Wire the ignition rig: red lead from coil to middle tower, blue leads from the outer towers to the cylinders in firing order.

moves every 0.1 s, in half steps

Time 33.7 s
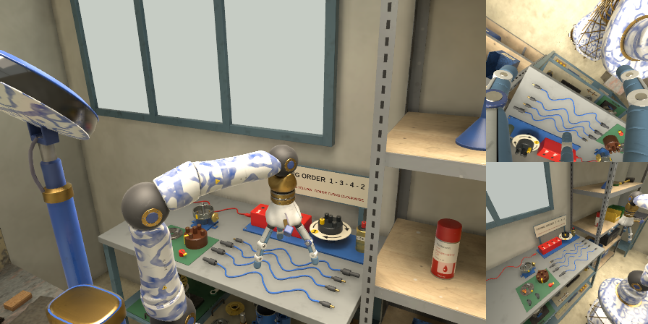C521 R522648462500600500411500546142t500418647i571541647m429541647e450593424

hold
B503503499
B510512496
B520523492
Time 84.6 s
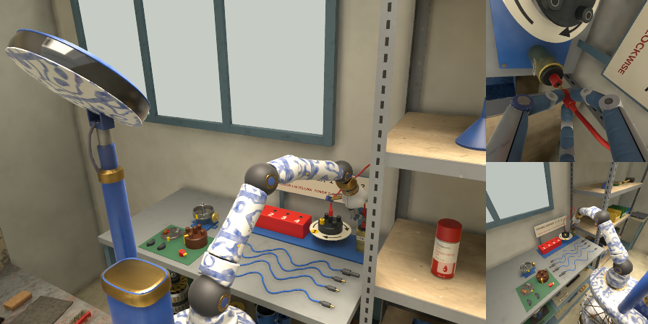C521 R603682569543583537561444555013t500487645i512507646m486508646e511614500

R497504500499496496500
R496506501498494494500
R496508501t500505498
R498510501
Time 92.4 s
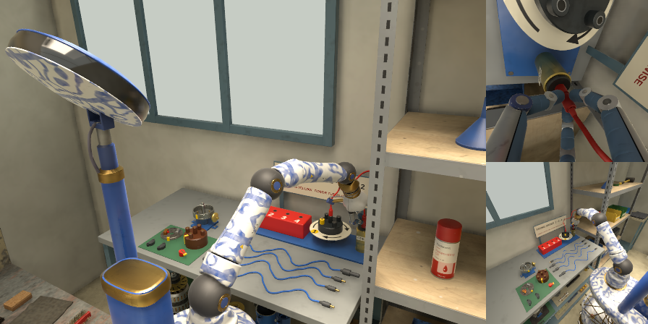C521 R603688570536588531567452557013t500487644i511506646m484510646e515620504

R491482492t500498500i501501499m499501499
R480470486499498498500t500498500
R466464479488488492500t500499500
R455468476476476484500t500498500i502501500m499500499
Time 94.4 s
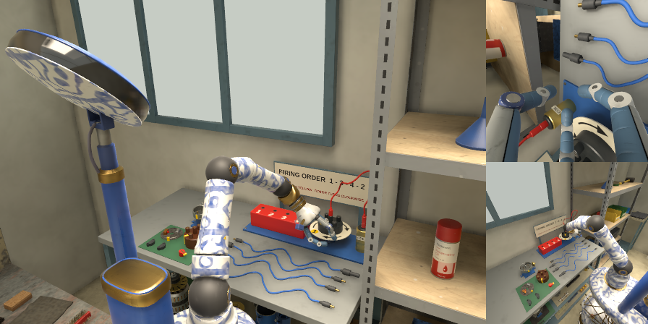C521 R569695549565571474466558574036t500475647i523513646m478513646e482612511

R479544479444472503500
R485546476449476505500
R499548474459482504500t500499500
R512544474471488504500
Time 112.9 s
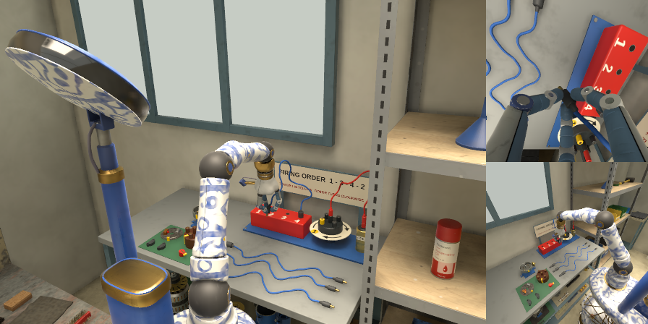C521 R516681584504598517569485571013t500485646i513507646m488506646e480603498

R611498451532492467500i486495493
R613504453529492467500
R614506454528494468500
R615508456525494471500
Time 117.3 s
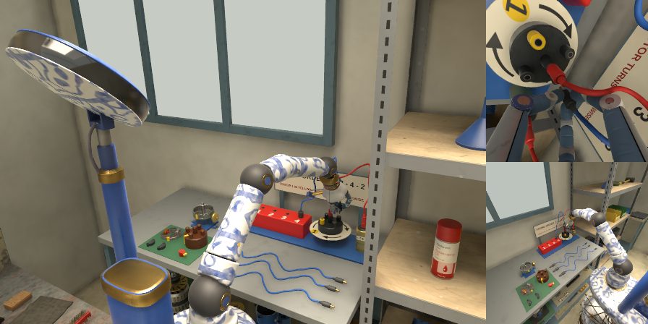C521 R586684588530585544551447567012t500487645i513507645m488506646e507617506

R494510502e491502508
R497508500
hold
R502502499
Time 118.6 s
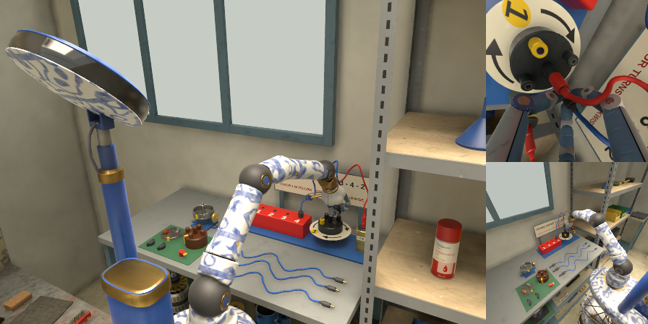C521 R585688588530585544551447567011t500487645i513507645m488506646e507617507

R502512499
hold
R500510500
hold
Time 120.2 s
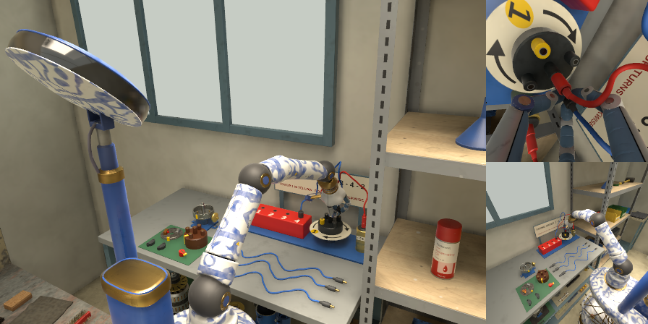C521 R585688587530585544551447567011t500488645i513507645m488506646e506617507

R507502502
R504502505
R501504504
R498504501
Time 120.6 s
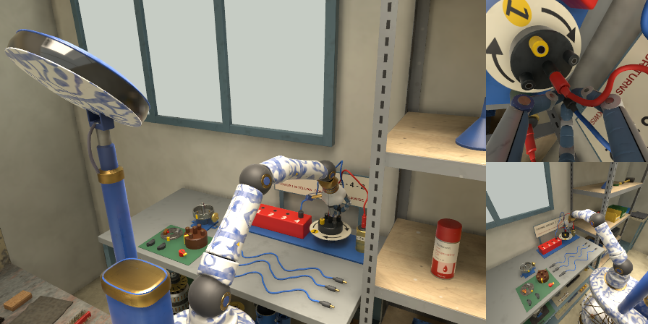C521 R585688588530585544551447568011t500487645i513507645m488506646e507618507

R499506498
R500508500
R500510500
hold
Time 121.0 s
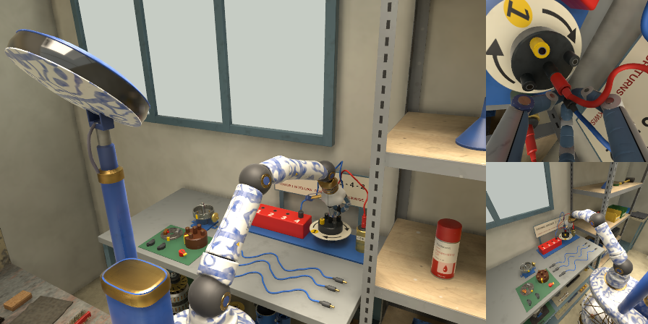C521 R585689588530585544551447567011t500488645i513507645m488507646e507617507

R501508502
hold
hold
R500512500t500519488i474486482m526485480
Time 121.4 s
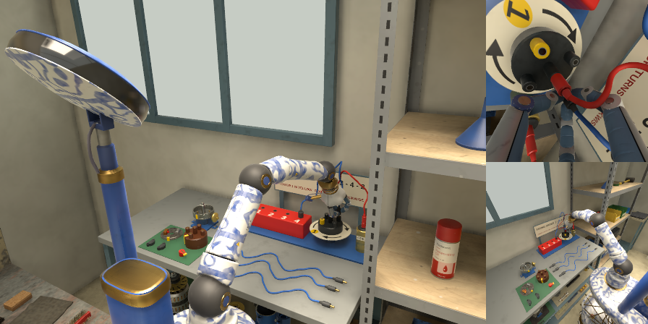C521 R585689588530585544551447567011t500488645i513507645m488507646e507618507

R500518500t500522486i470484478m530483476
R500520500t500523485i470483477m531482475
R502522499i470483476
R500522500
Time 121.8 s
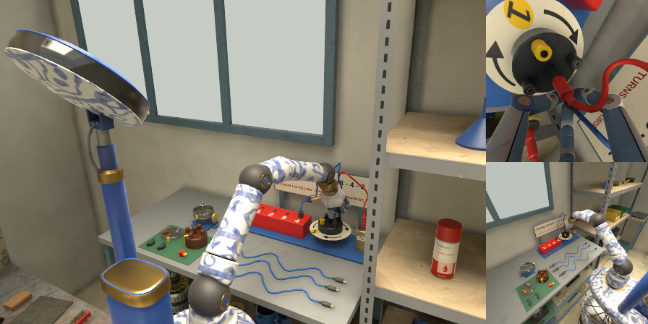C521 R585690588531584544551446567010t500489644i513507645m489507645e507618507

R500526500
R500530500
R500532500
R500534500
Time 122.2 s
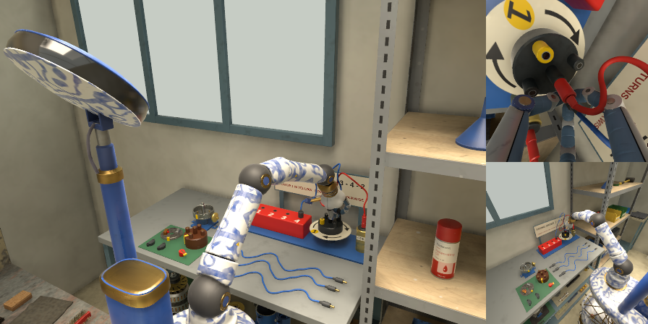C521 R585691588531584544551446567010t500490644i513508645m489508645e507618508

R500534500
R500532500
hold
hold
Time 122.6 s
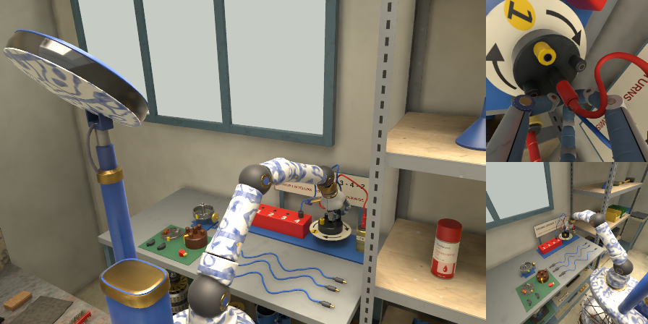C521 R585692587531584544551446567010t500491643i513510644m489509645e507618508

hold
hold
hold
R500520500
R500512500
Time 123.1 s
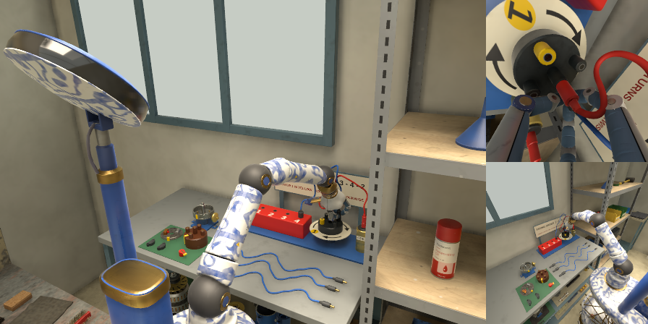C521 R585692587531584544551446567010t500491643i513509645m489509646e507618507

R500502500
R500496500
R499494498
R499492498
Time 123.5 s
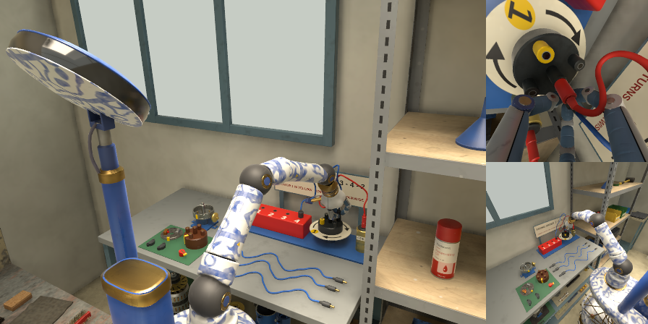C521 R585691588530585543551447568010t500489644i513507644m488507646e507618507

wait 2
R497496497i470484477
R497498497t500515491i477488485m524487483
Rt500502498i492496496m508496495
R499492498t500492502i503503502m496502501
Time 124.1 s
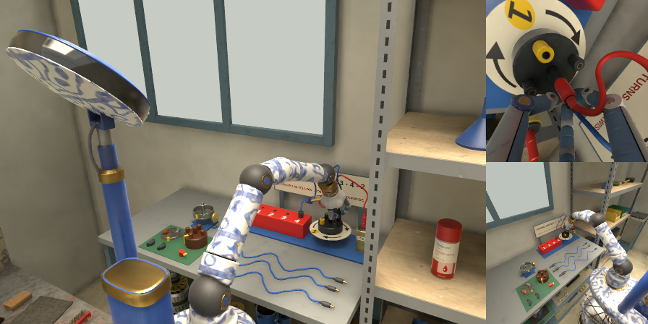C521 R585691588530585543551447568011t500488645i513507645m488507646e507618507

R497478497t500491502i505504502m494503501
R493462492t500491502i505504501m494504500
R481452487t500496501i504502501m496503500
R463448482500500500500t500498500i505502500
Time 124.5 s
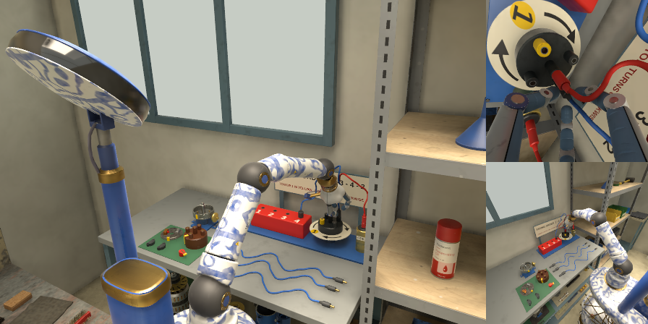C521 R583684586530585544551447568026t500479647i518511647m482510646e505615505

R434460473502506511500t500495500i508504500m496503500
R410474467504512523500i508504500
R400492470507520536500i508501500
R395500477508524546500t500499500i510493499
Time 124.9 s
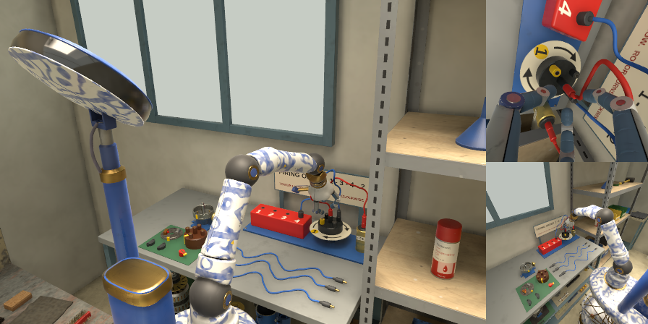C521 R567679580522587544564453561039t500474647i522521647m478513646e496606497

R405512479506528550500i504492499
R420522484503528553500i498497500
R423524487502528554500i496498500
R427524489501530552500i496499500
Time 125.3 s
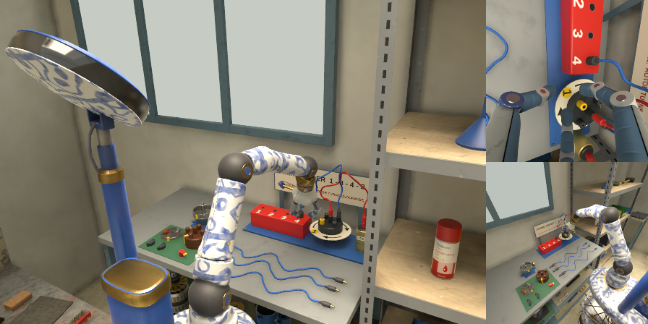C521 R549682577501589545585476546038t500474647i526514647m478513646e493603493

R430526492498530552500
R430528492495530552500
R431528494492528552500
R431530494489528552500
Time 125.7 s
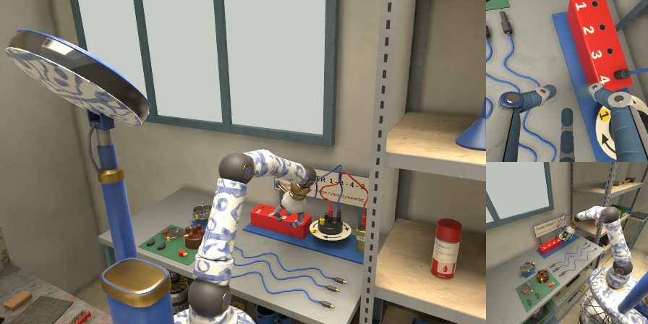C521 R532688575476586545596515523036t500474647i523513647m478513646e494603493

R431532497488526553500
R432532498486526551500
R431534499485526550500
R426536500482524550500e508518528
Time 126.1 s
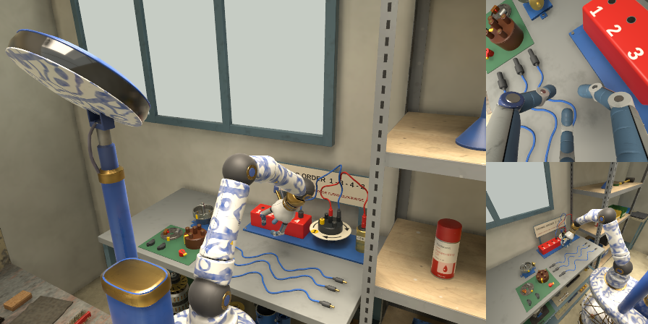C521 R516695574453577543586552501036t500474647i523513647m478513646e496605496

R425540505481522551500e508522533
R423544506479522550500
R423546512478520545500
R425546517480516541500
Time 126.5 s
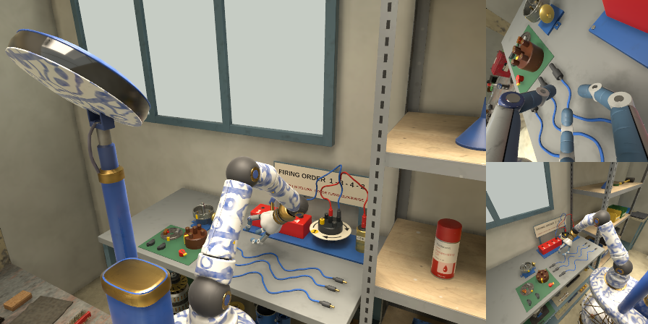C521 R499703575435564541561576479036t500474647i523513647m478513646e498610503

R439542524487508527500
R457532524
R476518515500502503500
R491506505500502500500
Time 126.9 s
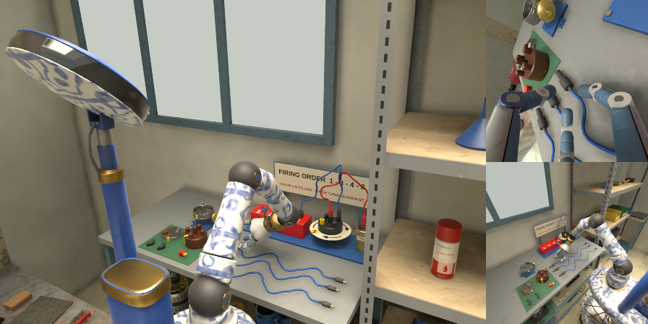C521 R489710580429557540550582471036t500474647i523513647m478513646e499615509

R500500500
hold
R498502501
R489510502501504502500
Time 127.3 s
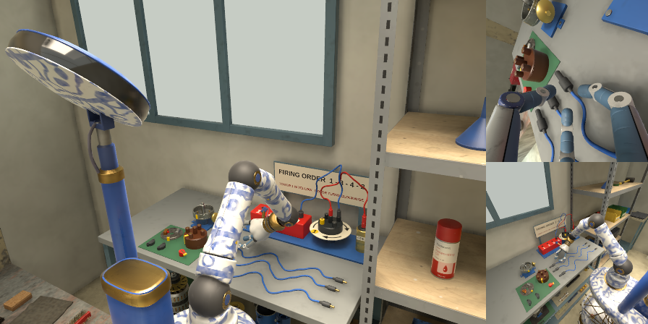C521 R489711580429558541550582471036t500474647i523513647m478513646e499615509

R476520503504510505500
R470526505505514506500
R468526506505512506500
R472522508503508503500
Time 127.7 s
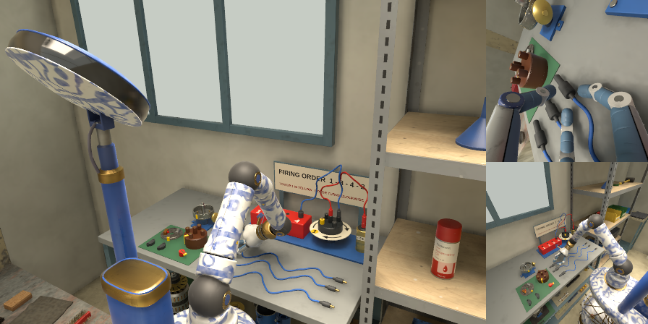C521 R482716581431553548544585470036t500474647i523513647m478513646e499616511

R478518508
R482514507
R487512506
R488510508
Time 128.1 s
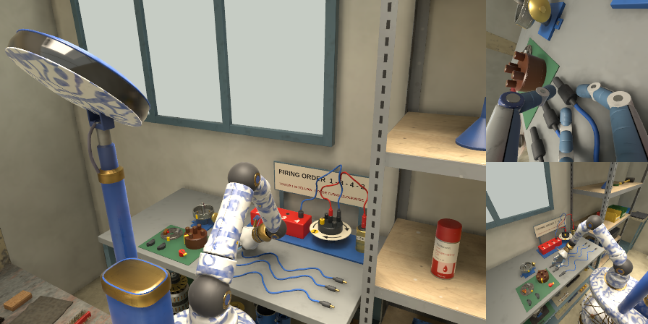C521 R479718583431553549544585469034t500474647i522511646m479510646e498618512

R490510506t500503500i498501501m501501501
R493510504t500505500i496501501m503501501
R497510503t500505500
R497510503t500505500i496502501m504502501
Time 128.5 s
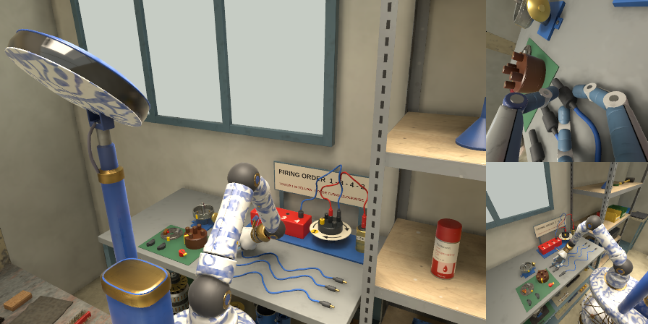C521 R478719583431553549544585469025t500479647i519506646m481506645e498618513

R497510503t500505500i495502501m504503501
R496510501t500505500i495502501m505503501
R498510501t500501500i499504501m501505501
R498510501t500504498i495503499m505503499
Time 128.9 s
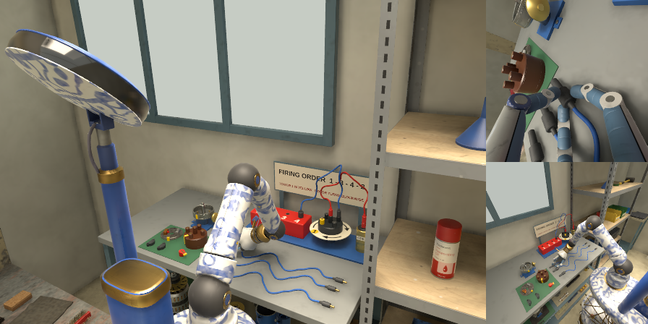C521 R478719583431553549543585469021t500480648i517504646m482504646e498619513

Rt500508496i491501497m509501497
Rt500511495i489500495m511500496
hold
Rt500509496i490500496
hold
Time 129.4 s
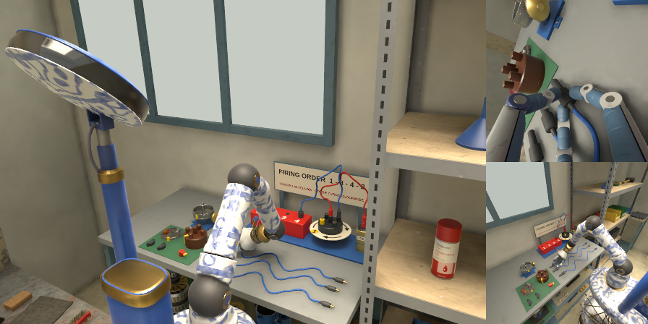C521 R478720583431553549544585469018t500482646i515504645m484503645e498619513

R498506501t500510496i489499496m511500496
R498496501t500512495i488498495m513499495
R500484500502498499500t500512494m513499494
R503466500506494489500t500510495i488496494m513496494
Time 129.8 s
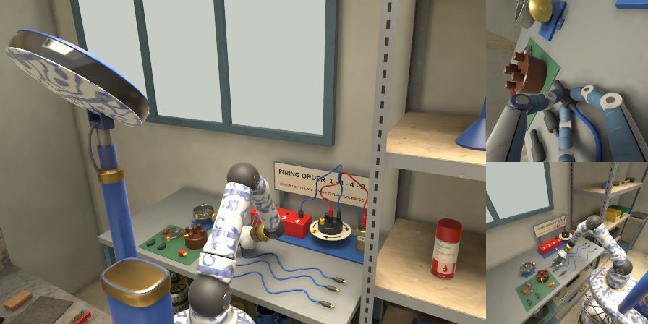C521 R478718583431554549545584470015t500486645i514506645m485506645e498618513

R507452502513490478500i488494493m512494493
R514440504518486466500t500507497
R522434504521482458500
R528434505523476451500
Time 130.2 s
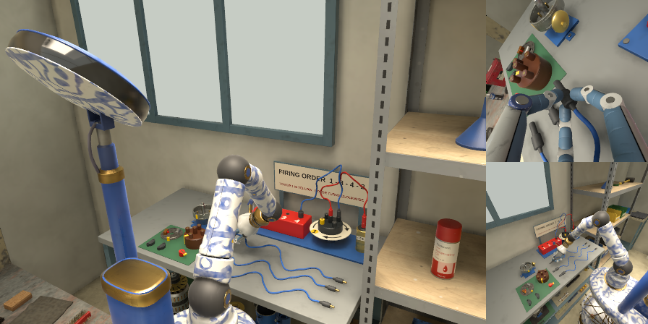C521 R482705584441564550568572488014t500485645i514505645m485505645e492609504

R532440507522474449500
R538446510521472448500i489494494
R540452510519472449500
R542458511516472449500
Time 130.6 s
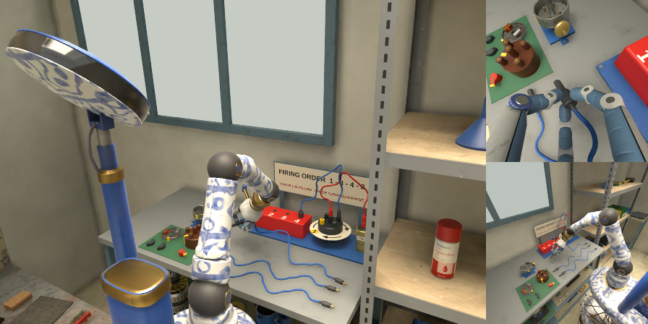C521 R490695586458576550590541514014t500485645i514505645m485505645e486602495

R545464512515470450500
R546468513512468450500
R549472513509468450500
R550476515508468448500
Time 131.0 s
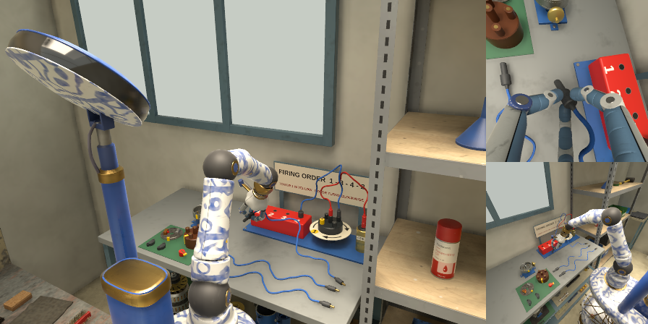C521 R501688589476583549592504538014t500485645i514505645m485505645e484600493

R551478516506468449500
R551482516504468449500
R554484519502466448500
R555488521499466450500
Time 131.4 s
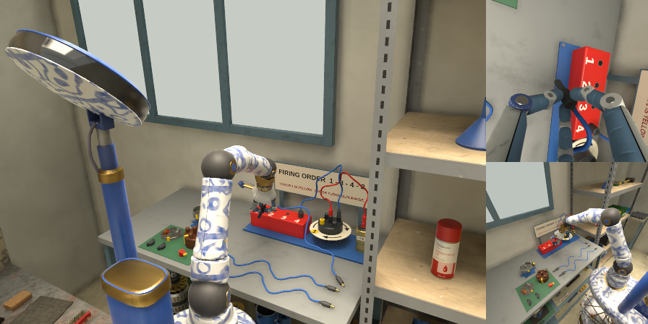C521 R511685592493587549578474557015t500485645i514505645m485505645e482601494

R558492524496466450500e493512525
R560496527495464449500e492516531
R563498533495466451500t500510496i487495494m514496494
R561504537494474463500
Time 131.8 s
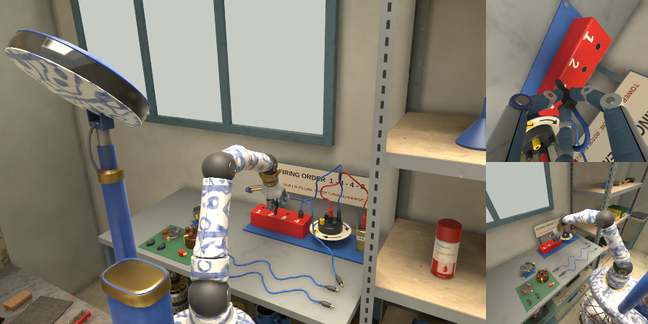C521 R526684599514587547544452576014t500486646i514506645m485505645e482604500

R555510539496484474500
R543514537498492486500
R528512532
R514508519
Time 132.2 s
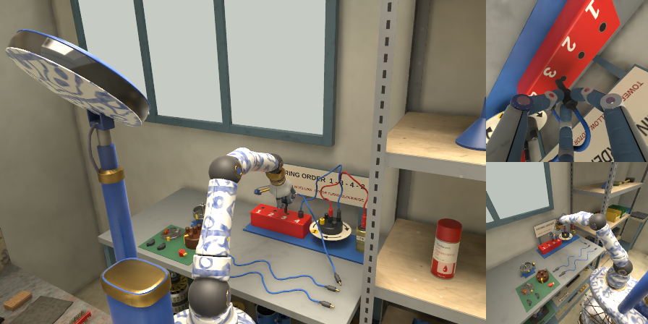C521 R534687607519587546536450579014t500487646i514506645m485506645e485610508

hold
hold
hold
hold
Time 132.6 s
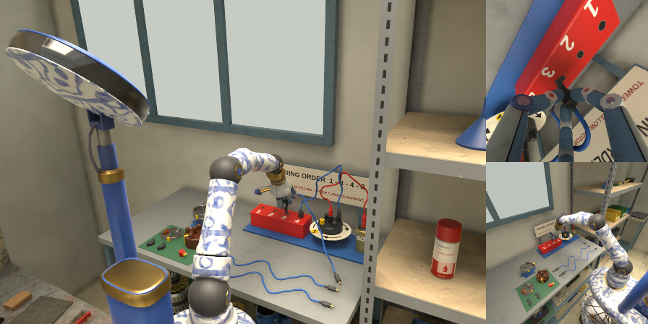C521 R535687607519586547536450579014t500487646i514506645m485506645e485611509

hold
R501504513493498501500
R501508523489498502500
R506512522491498502500
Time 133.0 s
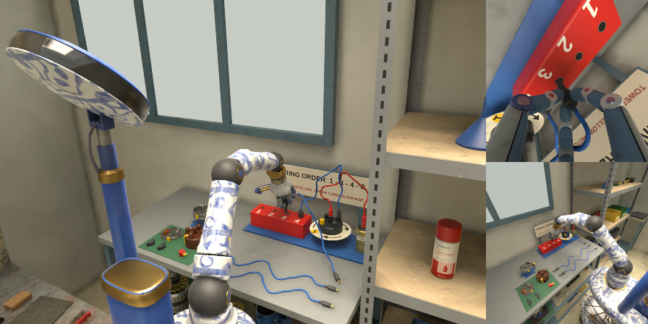C521 R535689610518589542536454581014t500487646i514506645m485506646e486614512

R508510512
R508508506
R507508505t500509495i485493493m515494492
R507508505
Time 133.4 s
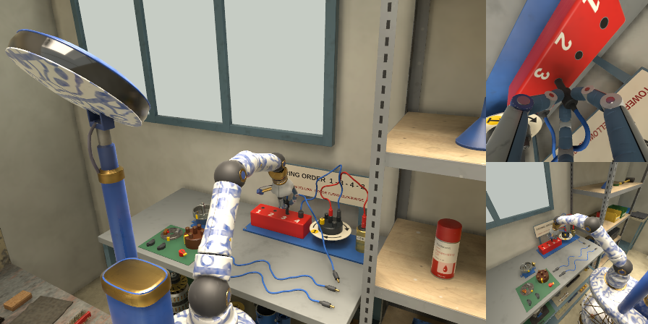C521 R536691611517589542535455582015t500486646i515506646m484506646e488617515

R505506503
R501506502
R500506500
R499510498
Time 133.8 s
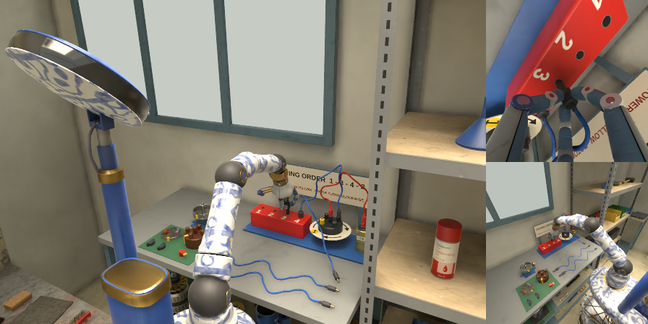C521 R537692612517589542535454582016t500487645i515506646m483506646e489617515

R499512498
R497508500
hold
hold
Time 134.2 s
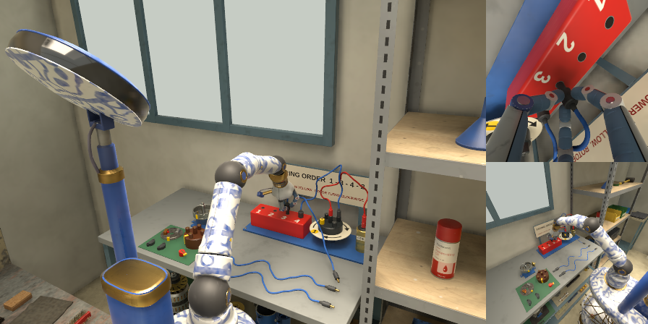C521 R536693612518589542535454582016t500487645i515506646m483506646e488617516

R500506500t500512494i481491489m520492489
R500512500t500520488i471486480m529487480
R500516500t500523486i468484476m533485476
R500518500t500522486i468483476
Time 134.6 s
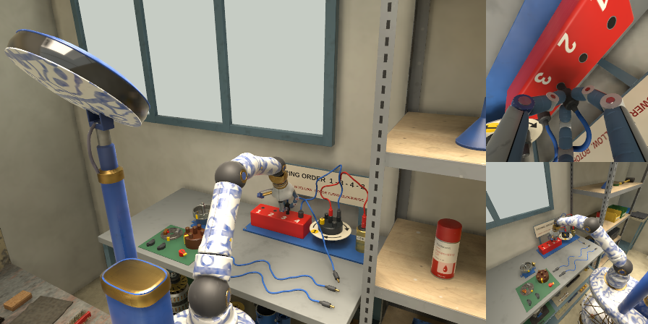C521 R536695612518589543535454581014t500490644i515507645m484506646e488618516

R500520500m533484476
R500520500
R499520498
R500524500
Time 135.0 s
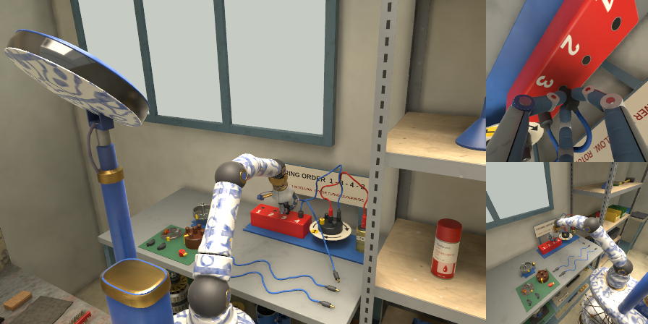C521 R536696611518588543535453581013t500491644i515507645m484507646e489618516

R500528500
R500532500
R498534501
R500532503
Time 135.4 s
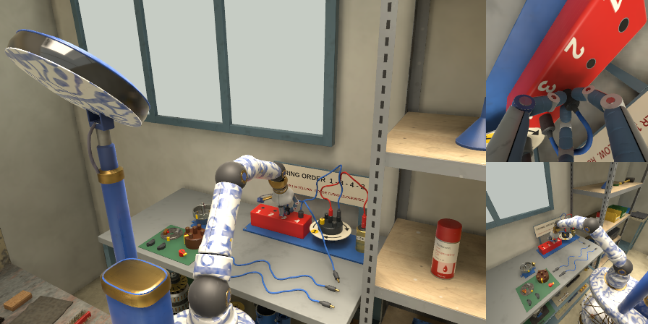C521 R536699611518588543535453581013t500491643i515508645m484507646e489618516

R500526500
R500530500
hold
hold
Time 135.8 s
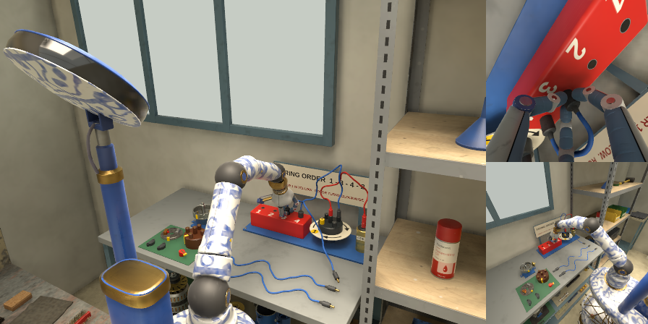C521 R536700611518588544535452581013t500492643i514509645m484508646e489618516

hold
R500520503
R498510501
R498502501
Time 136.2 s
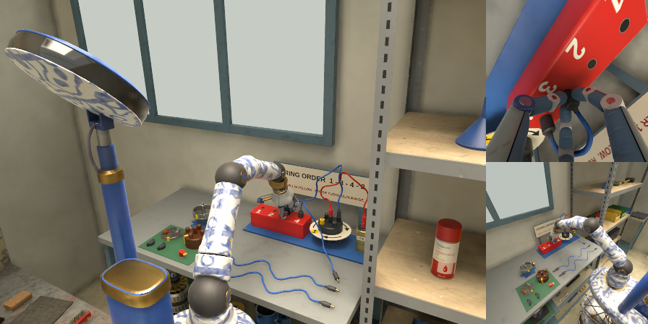C521 R536699611518588543535453581013t500491643i514508645m483507646e489618516

R498494501
R499492498
R499490498
hold
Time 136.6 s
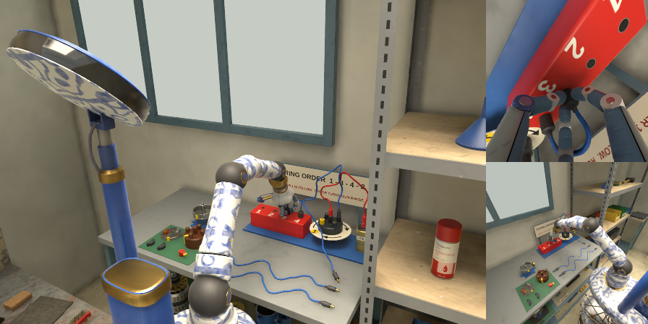C521 R536699611517589542535455582013t500490644i514507645m483506646e489618516

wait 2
R499494498t500519487i469484477m533485477
R499496498t500510493i479490486m523491486
Rt500494500i496499497m506500497
R497490497t500486502i506505501m496506500
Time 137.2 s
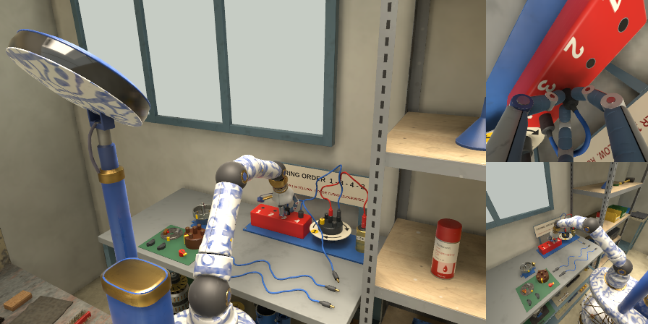C521 R536699611518589542535454582017t500487644i516507646m482506646e489618516

R494478490t500485503i507506501m495507501
R491462481i507506501m495508500
R494446471t500496501i504503501
R496436461497500500500t500503500i498499500m502499500
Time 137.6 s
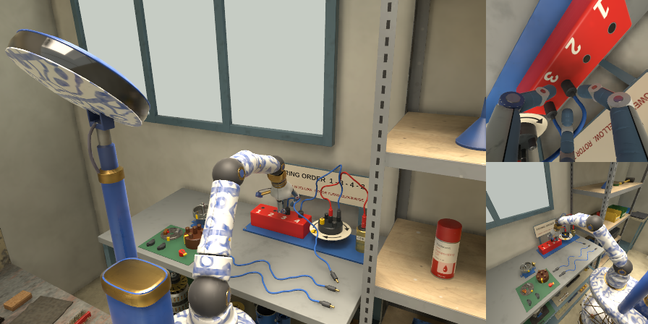C521 R535690607518589542535454582036t500474647i522513647m477514646e487614512

R499422448490498501500t500504498i495497498m505496498
R505416432479496503500t500512495i484491493m516490493
R520418419464492502500t500502500i499499500m502499500
R533430413454488502500t500505499i493496498m506497498
